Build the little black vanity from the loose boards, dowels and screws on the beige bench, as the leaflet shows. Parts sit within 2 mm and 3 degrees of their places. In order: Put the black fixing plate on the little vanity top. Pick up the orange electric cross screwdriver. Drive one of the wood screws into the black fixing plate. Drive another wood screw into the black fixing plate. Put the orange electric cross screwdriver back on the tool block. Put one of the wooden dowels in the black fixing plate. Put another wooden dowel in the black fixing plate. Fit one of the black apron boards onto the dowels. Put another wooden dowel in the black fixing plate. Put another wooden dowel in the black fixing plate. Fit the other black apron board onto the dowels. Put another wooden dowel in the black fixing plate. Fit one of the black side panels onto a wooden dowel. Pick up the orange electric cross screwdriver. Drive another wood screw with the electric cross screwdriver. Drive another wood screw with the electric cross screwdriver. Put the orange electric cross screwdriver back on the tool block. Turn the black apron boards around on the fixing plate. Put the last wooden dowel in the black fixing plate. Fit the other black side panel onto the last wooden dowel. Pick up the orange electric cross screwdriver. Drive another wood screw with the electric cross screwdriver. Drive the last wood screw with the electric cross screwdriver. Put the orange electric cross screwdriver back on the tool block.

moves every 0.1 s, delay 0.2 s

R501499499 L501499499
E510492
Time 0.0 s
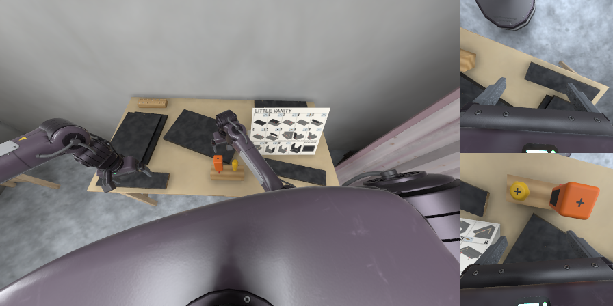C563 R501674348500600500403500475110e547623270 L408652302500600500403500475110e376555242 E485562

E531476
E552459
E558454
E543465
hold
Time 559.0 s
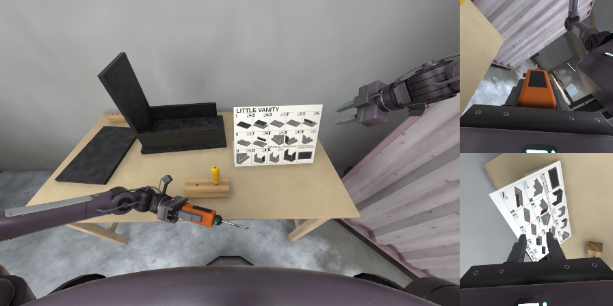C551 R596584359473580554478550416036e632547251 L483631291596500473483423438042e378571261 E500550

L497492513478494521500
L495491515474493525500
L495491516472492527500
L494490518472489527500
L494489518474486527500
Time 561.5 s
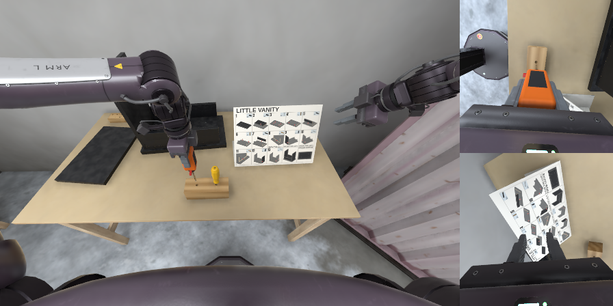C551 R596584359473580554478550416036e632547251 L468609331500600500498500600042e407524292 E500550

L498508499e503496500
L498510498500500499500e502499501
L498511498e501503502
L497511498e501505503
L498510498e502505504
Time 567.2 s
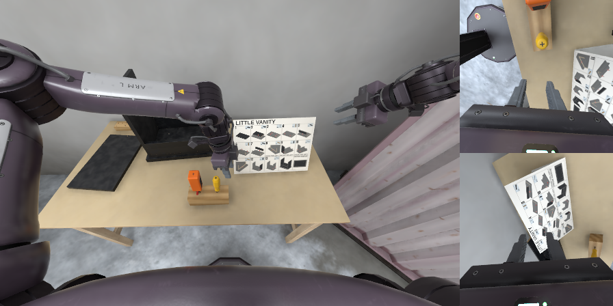C551 R596584359473580554478550416036e632547251 L503622327517598494521502598036e426529303 E500550

B502500502
R499499498 B507500506
B513499513
B519498519
B526498525
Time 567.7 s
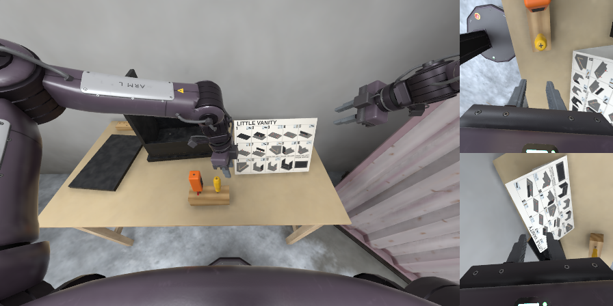C551 R596584359473579555478550416036e632547251 L503621328517598495521502598036e426528304 E500550

B532498531
B536497536
B539497539
B543498543
B546498545
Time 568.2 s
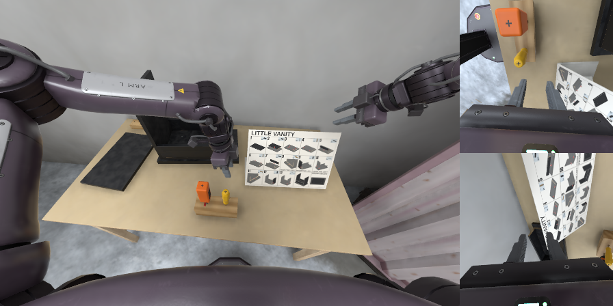C551 R596585359473580554478550416036e632547247 L503622328517598494520502598036e427528302 E500550

B547497547
B548497548
B548498548
B548498546
B546497545
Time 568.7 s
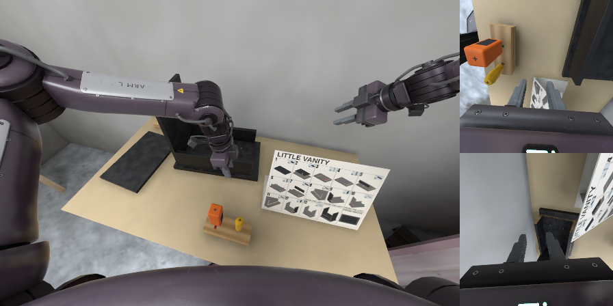C551 R596584359473580554478550416036e632547246 L503622328517598494520502598036e427528302 E500550

B542497542
B538498539
B535498534
B530498530
B524498525
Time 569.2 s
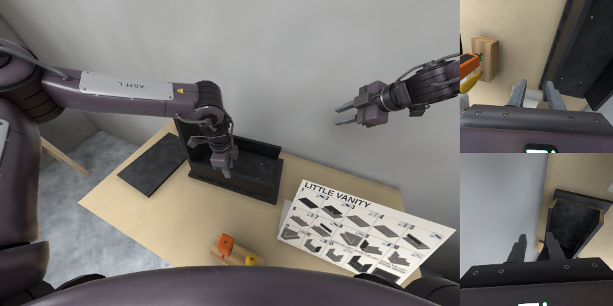C551 R596584358473580554478550416036e632547246 L503622327517598494520502598036e426528301 E500550

B518499519
B512499512
B506499505
hold
hold
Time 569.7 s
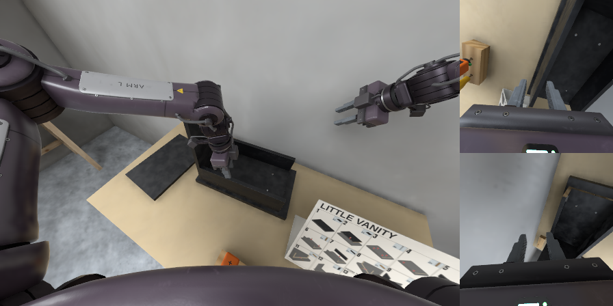C551 R596584358473580554478550416036e632547249 L504622327517598494520502598036e426528302 E500550

hold
hold
hold
hold
hold
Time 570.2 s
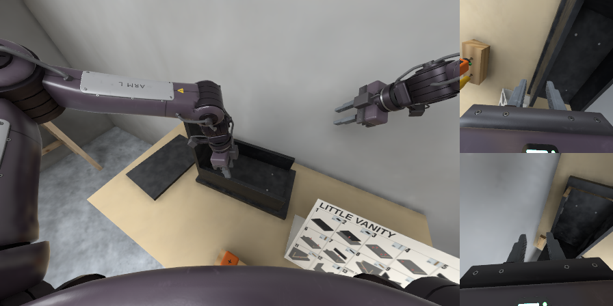C551 R596584359473579554478550416036e632547251 L503622328517598494521502598036e426528303 E500550

hold
hold
R495504500502494498500 L504504498500501499500
R490511503504487495500 L511509498500502498500
R484519507506478491500 L519516497499504497500
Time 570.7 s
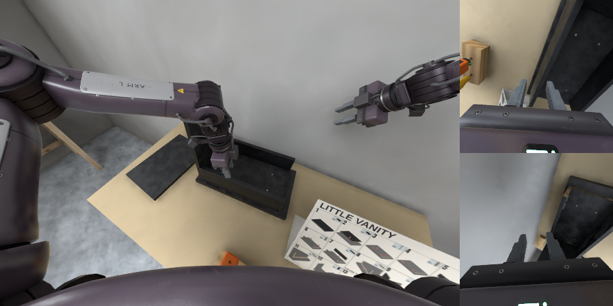C551 R596584359473579555479551416036e632547251 L504622328517598494521502598036e426528303 E500550

R480526509509470488500 L527521496499505496500
R477531510510465486500 L533526495500506496500
R475532509511463486500 L536528494500507495500
R474532509512461485500 L536528493499507494500e530521508
R474533509512461485500 L535528494499506495500
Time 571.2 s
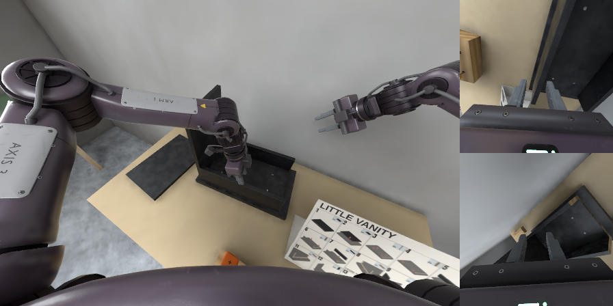C551 R586598364462579548533561428036e631548256 L518633326523597491530502595036e435536307 E500550

R474533509512462485500e485496532 L533526495500506495500
R476533509512462485500e483495533 L529523495500506495500
R476532509512462485500 L521516496500504496500
R476534509511461485500 L514510496500502498500
R477533509511462485500 L506504497500501499500
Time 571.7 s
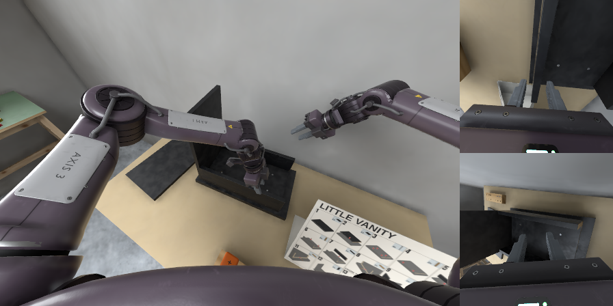C551 R572617369454582534584553487036e624547271 L536648323530594486541501591036e450547310 E500550

R477533509512462485500
R477533509512462485500
R479533509511462485500 L499499499
R480531510511464486500
R482529509510467487500
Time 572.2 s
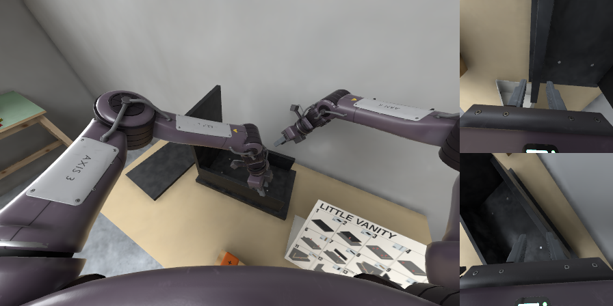C551 R560637375459589519577523559036e609547290 L539650322531594485542500591036e453550310 E500550

R486522506508475490500e471512518
R491512504506484494500e482515509
R496505500503492497500
hold
hold
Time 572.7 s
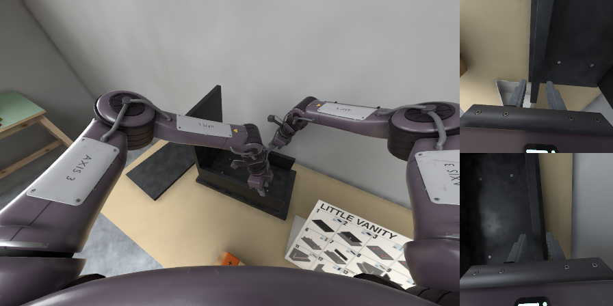C551 R553650380468594514543501591036e594551301 L540650322531594485542500591036e454550310 E500550

R499499499
hold
hold
L498499499
R499498498
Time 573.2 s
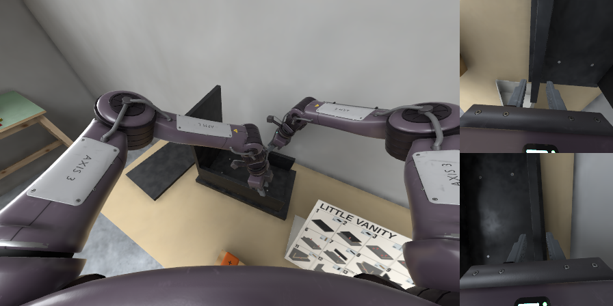C551 R553650380468594514542500591036e593551301 L540650322531594485542500591036e454550310 E500550

hold
hold
hold
R499503498 L499503499
R500508498 L499508499
R501515498500501499500 L499514498
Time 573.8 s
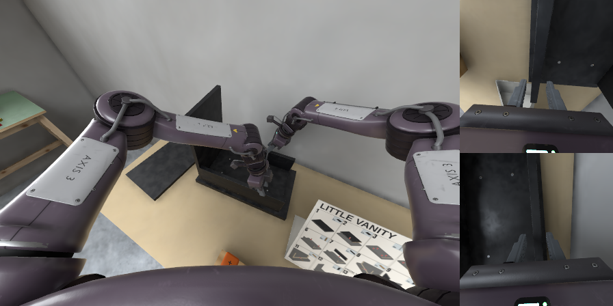C551 R553650380468594514542500591036e593551301 L539650322531594485542500591036e454550310 E500550

R501519498 L499519498
R500520498 L499519499
R499517498 L500516499501500499500
R499511498 L499511499
R499505498 L499506498
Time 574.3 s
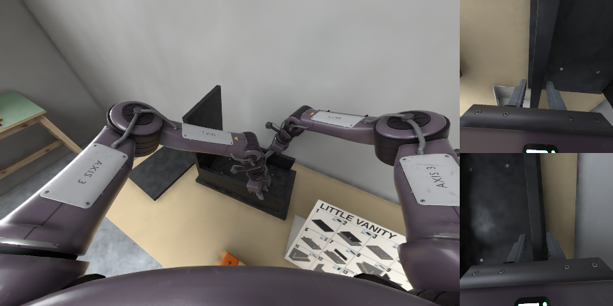C551 R553659379469594514543500590036e591556302 L540659322531594485542500591036e455555310 E500550

L499502499
R499500498 L499500499
hold
R499499499500500500464 L499499499500500500464
hold
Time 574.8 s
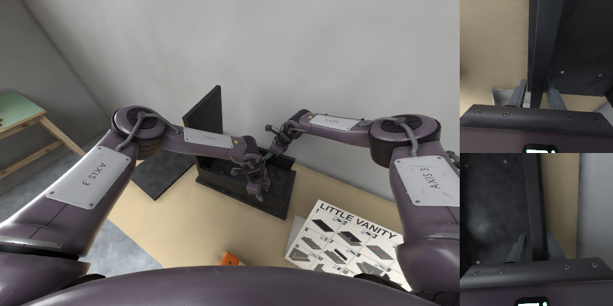C551 R553662379469594515543500590036e590559303 L540662322531594486543499591036e456558310 E500550

hold
hold
hold
hold
hold
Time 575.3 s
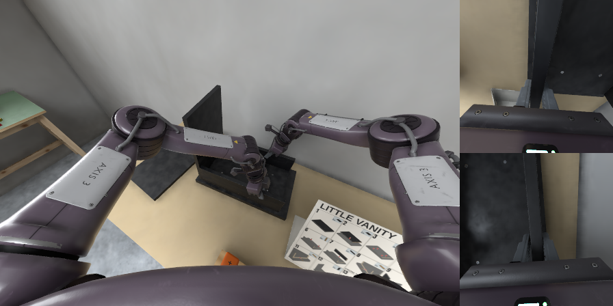C551 R554662380469594515543500590018e590559302 L540662322531594486543500590018e456558309 E500550

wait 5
L500498499
hold
hold
R498497496 L499497498500501500500
R499496495500501500500 L498496497
R499496493500502500500 L496496496500502500500
R499496491500503500500 L494496495500503500500
R499496489500504500500 L491496494500504500500
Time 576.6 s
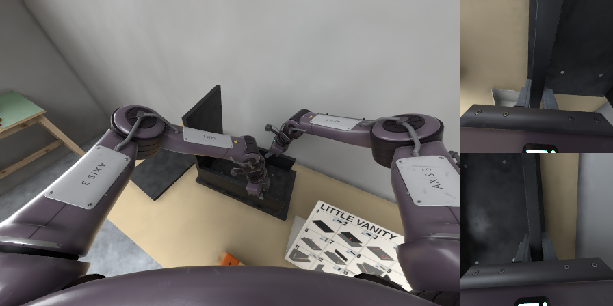C551 R553662379469594515543500590018e590558301 L539662321531594485543500590018e455557309 E500550

R499496489500505500500 L490496494500505500500
R500496488500506500500 L489496494500506500500
R500496487500507500500 L487496494500507500500
R501496486500508500500 L485496493500508500500e496491500
R501496485500509500500 L484496494500509500500
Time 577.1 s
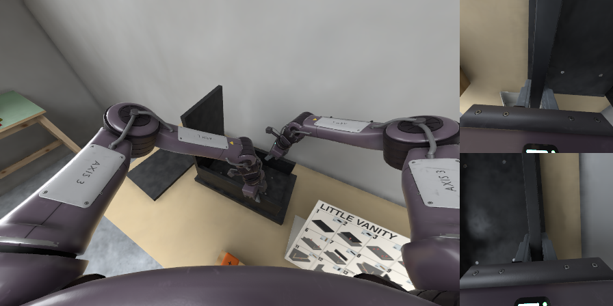C551 R553662374471594517550500587018e595557299 L535662318530594483550500587018e453556309 E500550

R502496484500510500500 L483496494500510500500
R502496483500510500500 L482496494500510500500
R502496481500511500500 L481496494500511500500
R502496480500512500500 L480496495500512500500
R501496480500512500500 L479496495500512500500
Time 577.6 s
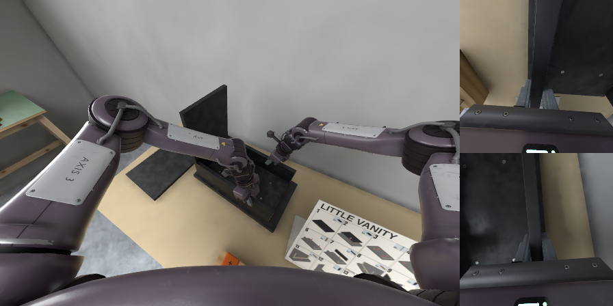C551 R553662367474594521562500578018e602557295 L527661314527594479562500578018e448553310 E500550

R499496480500512500500 L478496496500512500500
R499496479500513500500 L477496497500512500500
R498496479500513500500 L477496498500513500500
R498496479500513500500 L478496499500513500500
R498496480500513500500 L478496501500513500500e492497500
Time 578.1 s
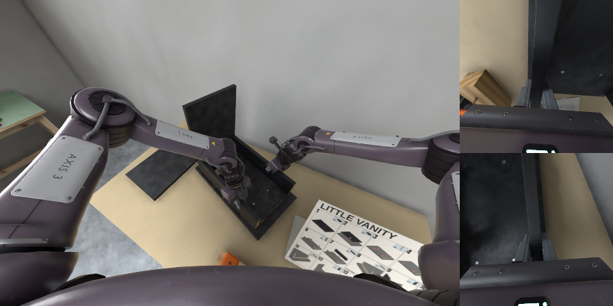C551 R553662357479594527578500563018e610557290 L515661311522594473578500563018e443549310 E500550

R498496481500513500500 L479496503500513500500e493497500
R497496481500513500500 L479496504500513500500e494498500
R497496480500513500500 L479496505501513500500e495501499
R497496480500513500500 L481496505501513500500e494501500
R497496481500513500500 L482496506501512500500e495502500
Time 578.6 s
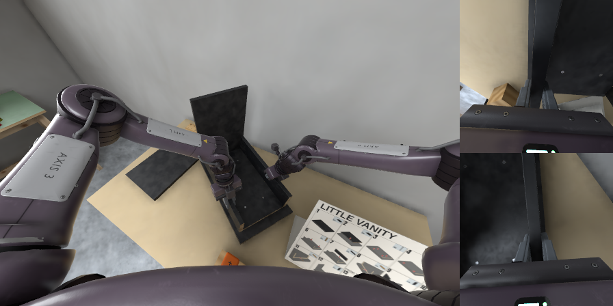C551 R551662347486594531591500542018e613558286 L504662311515594468591500542018e439547309 E500550

R496496481500513500500 L483496507500512500500e500500500
R496496482500512500500e496499504 L483496508500512500500e502500500
R496496482500512500500 L484496508501512500500e500502500
R496496483500512500500 L486496509501511500500e499503501
R496496485500511500500 L487496510501511500500e502502501
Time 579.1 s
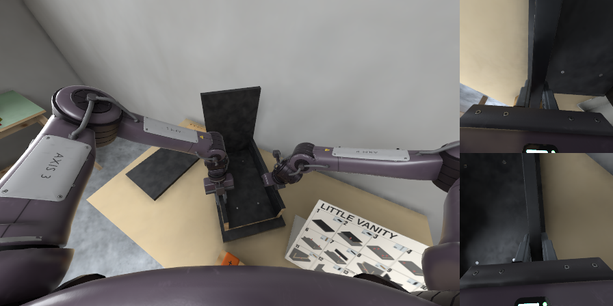C551 R549662338494594534598500519018e614559286 L494661314507594466598500519018e437548309 E500550

R496496486499511500500 L488496510501510500500e504499501
R495496487499510500500 L489496510501510499500e504501500
R496496487500510500500 L489496511501510499500e505501500
R496496488500509500500 L491496511501509499500e506501500
R496496489500508500500 L492496510501508500500e505503501
